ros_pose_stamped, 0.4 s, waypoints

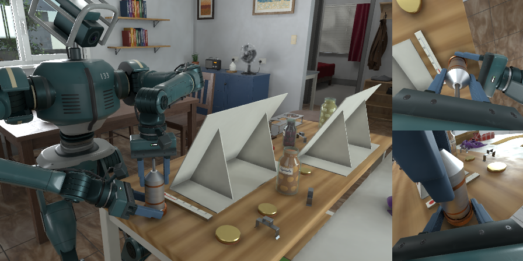R 523 2 16, 32 84 -44, 93 -36 0, 61. L 523 3 97, 0 -1 -100, -44 -90 1, 51. Base. Camera 1125 -356 457, -73 61 -31, 64 77 1
right_pose: {position: {x: 0.5227, y: 0.0021, z: 0.0160}, orientation: {x: -0.698, y: -0.482, z: -0.436, w: 0.299}}
right_gripper: {position: 0.0614}
left_pose: {position: {x: 0.5234, y: 0.0028, z: 0.0965}, orientation: {x: 0.974, y: -0.226, z: 0.001, w: 0.005}}
left_gripper: {position: 0.0506}
base: {forward: 0.0000, left: 0.0000, turn_left: 0.000}

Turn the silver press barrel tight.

right_pose: {position: {x: 0.5228, y: 0.0007, z: 0.0162}, orientation: {x: -0.696, y: -0.486, z: -0.437, w: 0.298}}
right_gripper: {position: 0.0824}
left_pose: {position: {x: 0.5237, y: 0.0048, z: 0.0959}, orientation: {x: 0.973, y: -0.231, z: 0.000, w: 0.002}}
left_gripper: {position: 0.0647}
base: {forward: -0.0005, left: -0.0002, turn_left: 0.000}
